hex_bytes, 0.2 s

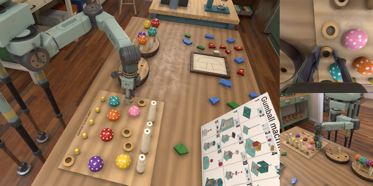R -21 659 621, 0 100 0, -21 0 -98, 40. Base. Camera 689, 3 71 70, 100 -5 0

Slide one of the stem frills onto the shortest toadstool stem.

7FF8027D0800800800BB3800800800
